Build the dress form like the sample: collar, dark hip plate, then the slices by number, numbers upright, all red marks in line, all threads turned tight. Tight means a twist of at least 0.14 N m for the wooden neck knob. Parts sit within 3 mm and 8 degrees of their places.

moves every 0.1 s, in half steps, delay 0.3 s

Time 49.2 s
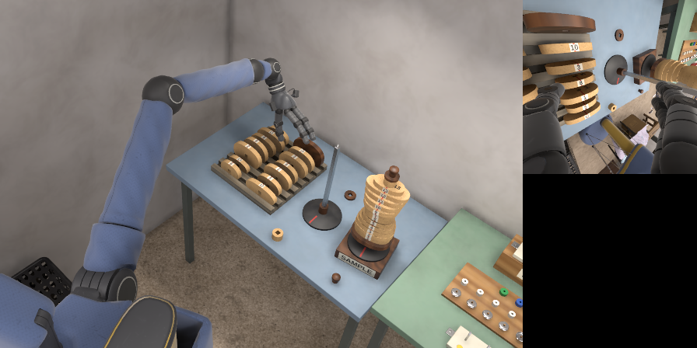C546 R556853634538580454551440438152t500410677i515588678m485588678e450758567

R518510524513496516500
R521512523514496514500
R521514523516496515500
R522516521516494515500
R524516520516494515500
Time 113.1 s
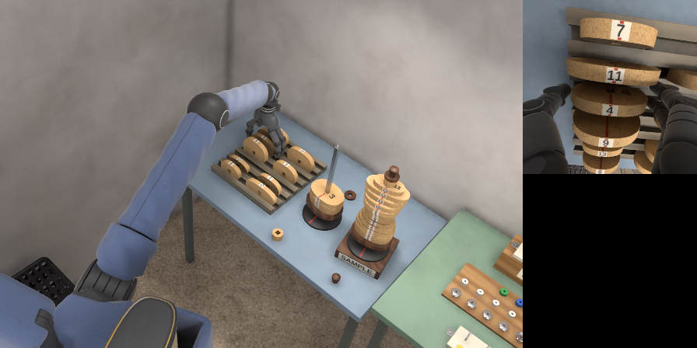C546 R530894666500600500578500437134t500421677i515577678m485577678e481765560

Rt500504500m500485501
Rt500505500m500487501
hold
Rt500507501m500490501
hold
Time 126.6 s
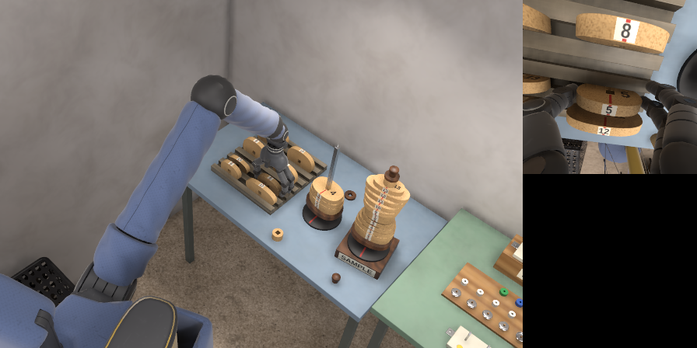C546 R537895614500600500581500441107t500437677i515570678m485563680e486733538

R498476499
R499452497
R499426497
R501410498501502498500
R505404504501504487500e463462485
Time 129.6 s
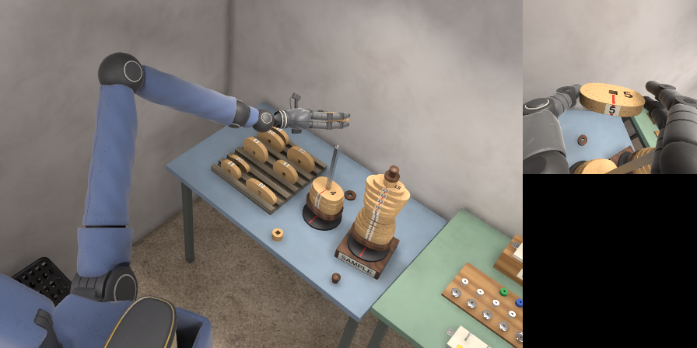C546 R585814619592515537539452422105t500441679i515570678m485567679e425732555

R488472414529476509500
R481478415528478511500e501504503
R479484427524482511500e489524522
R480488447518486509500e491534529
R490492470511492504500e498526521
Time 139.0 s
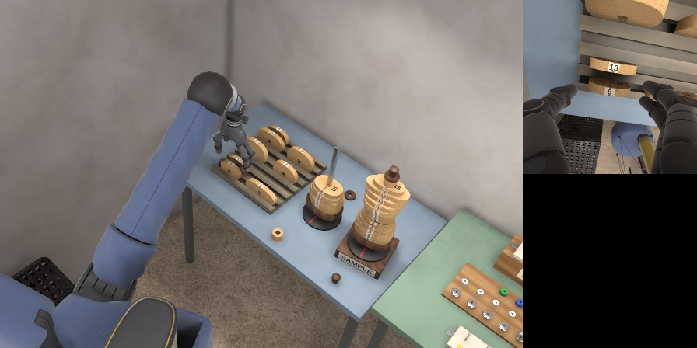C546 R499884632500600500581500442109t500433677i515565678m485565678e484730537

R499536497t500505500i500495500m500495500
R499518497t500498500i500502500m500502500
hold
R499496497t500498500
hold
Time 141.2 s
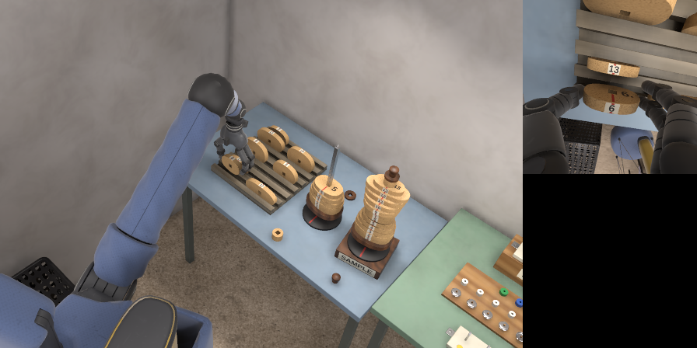C546 R499886632500600500582500442091t500447677i515563678m485558679e485731538

R536462512503506465500e420492533
R540478513504506461500e419504542
R542480512506508462500e421510542
R546478509506506462500e424514541
R550476509509504461500
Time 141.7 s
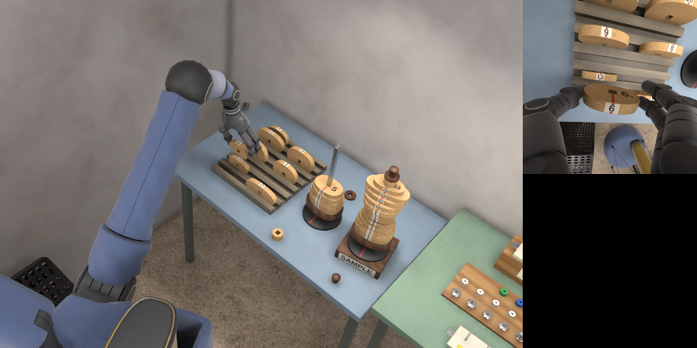C546 R507869635523597502577484439091t500447677i515563678m485558679e471721536

R552474510511504461500
R552472510511504461500
R555468508511502461500
R557464507513502462500
R562460507515500463500
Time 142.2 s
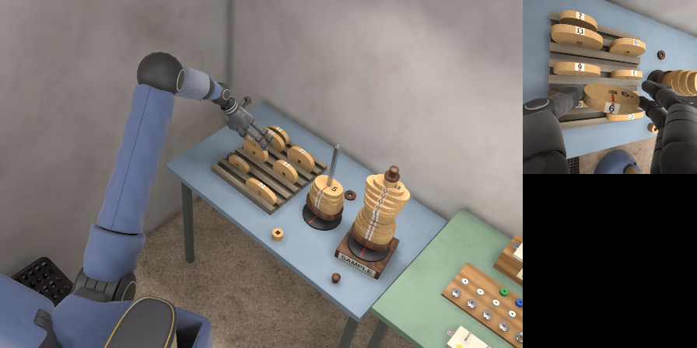C546 R521863638554584507565464433091t500447677i515563678m485558679e452721543

R565458504516498463500
R568452503518496464500
R570448502520494465500
R574444497520494465500
R576440493522492466500
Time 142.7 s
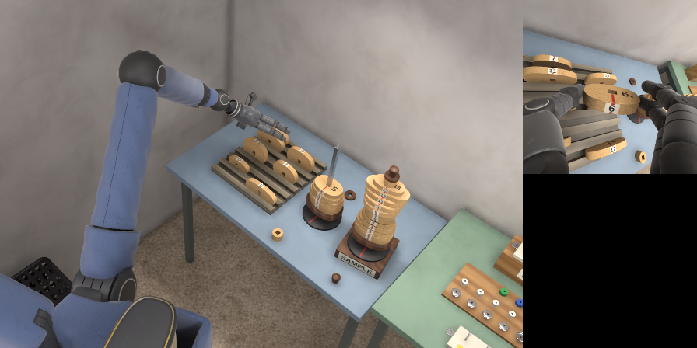C546 R538853641578560516551453428091t500447677i515563678m485558679e439726549

R576434491523488468500
R579430486524486471500
R580426477525484473500
R579424473525482475500
R576422465525480480500e525506501
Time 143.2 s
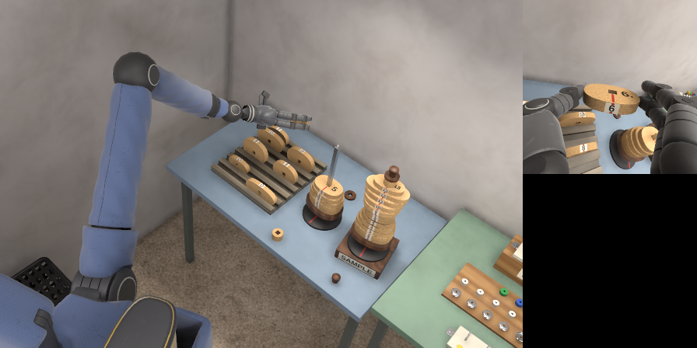C546 R558836641590530531542453422091t500447677i515563678m485558679e435729552

R573424456526478482500e531500497
R567424443525478486500
R560428433523478492500
R546434419520478497500
R536442407519480501500
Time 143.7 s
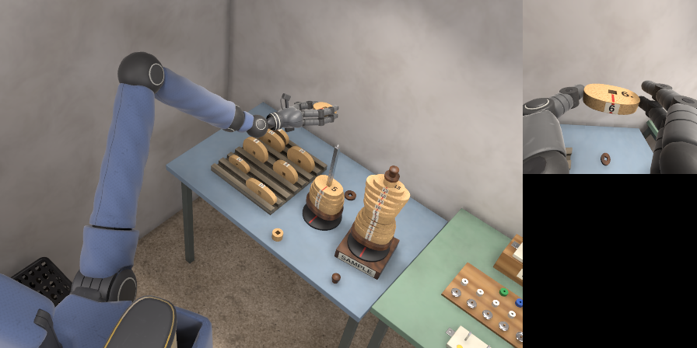C546 R578816633586504551549463421091t500447677i515563678m485558679e438728551

R522456395515484506500e509474476
R508468391511486511500e498476478
R493482390508490514500
R484492393505494515500
R482500414504498512500e467516517
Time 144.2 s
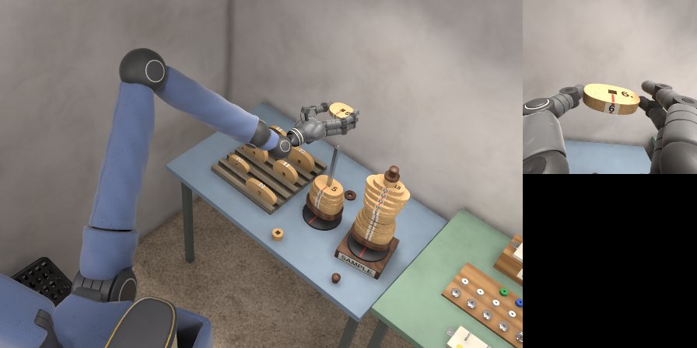C546 R587801610576495565562477425091t500447677i515563678m485558679e441720544

R487502439501498509500e462536537
R493502469e475532531
R497500490499500502500e492516514
hold
hold
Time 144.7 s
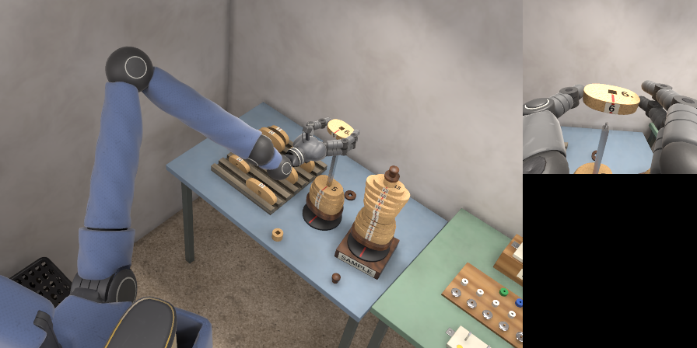C546 R583800588573500568567487427091t500447677i515563678m485559679e432720545

R501516496
R501536498497502501500
R503548499
R501548498
R501544498
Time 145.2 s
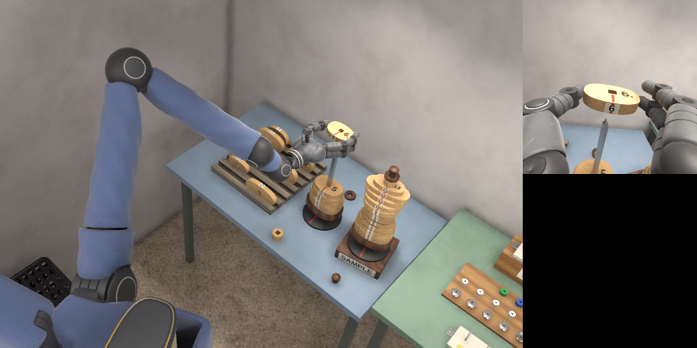C546 R583803587573500568567487427091t500447677i515563678m485559679e432722547

R501534496
R500524496
R499516497
R499506497
hold
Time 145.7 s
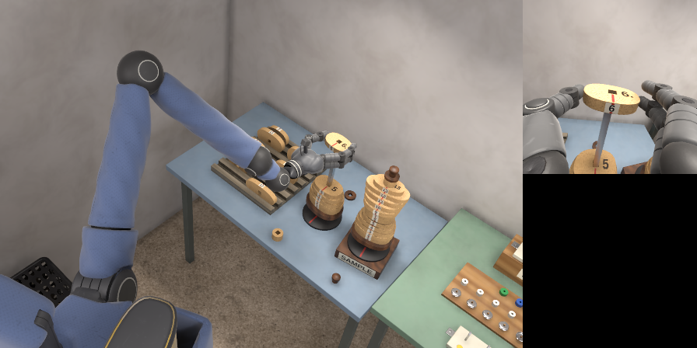C546 R584815587574501567567487427091t500447677i515563678m485559679e438725549

hold
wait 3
R501494498e510498497
hold
hold
hold
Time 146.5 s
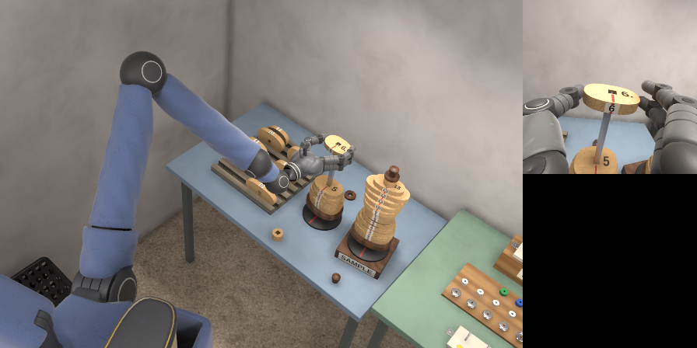C546 R584817587574501567567487427092t500447677i515563678m485558679e440726549

R499518497
R499542497
R501568498
R501582498e591522497
R501590498e591538508
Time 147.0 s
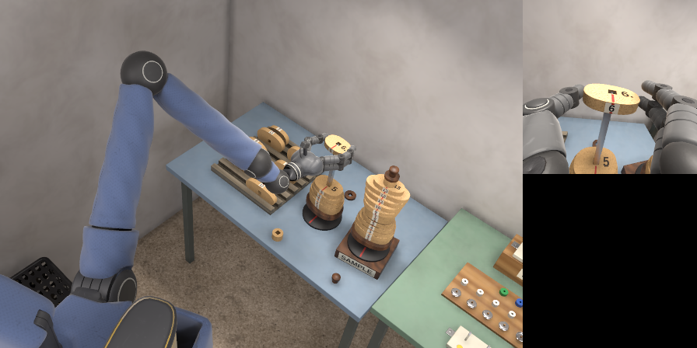C546 R584818587574501567567487427092t500447677i515563678m485558679e441726549

R501588498e568568531
R499590497e552594548
R498590499e547606550
R499582497501502498500e551598541
R501570498
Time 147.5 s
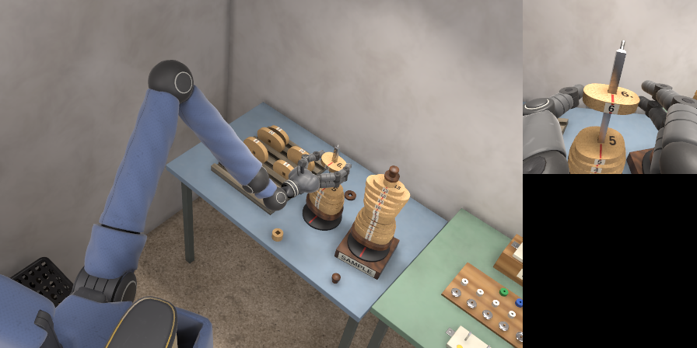C546 R584839587574502568567487427092t500446677i515563678m485558678e458735552

R501550498
R501532498
R499514497
R499502497
hold
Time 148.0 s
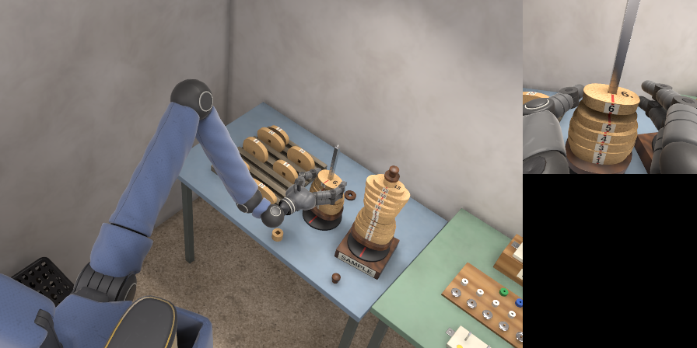C546 R584860587574501567567486427092t500447677i515563678m485558678e471755559

hold
Re501504503
Re510498495
Re517492489
Re515492489
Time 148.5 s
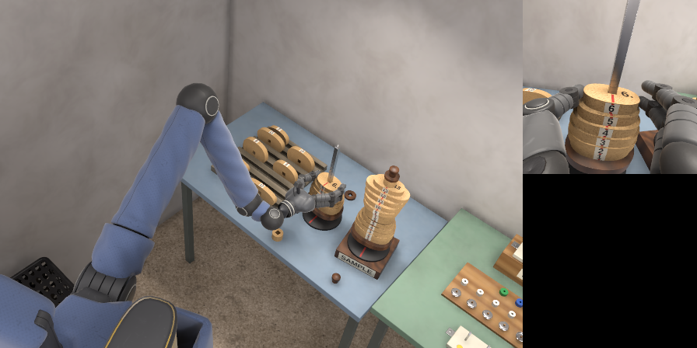C546 R584862587574501567567486427092t500446677i515563678m485558678e474757559

Re514492491
Rt500510500m500487500e512494492
Rt500503500m500496500
R497498497t500499500i500501500m500501500e486514514
R496496494t500498500i500503500m500502500e485516518
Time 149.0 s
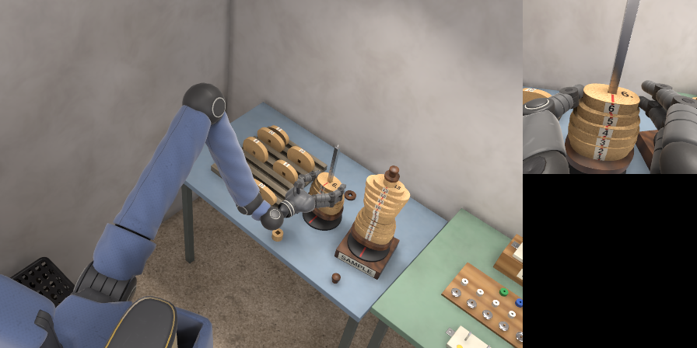C546 R584862587574501567567486427092t500446677i515563678m485558678e479753555

R490494492t500497500i500504500m500503500
R475484482497500501500t500497500i500505500m500504500
R463476473494502500500t500487500i500507500m500508500
R461474478488502498500t500489500i500504500m500506500e458464499
R466484493486502499500t500492499i500500499e435464507
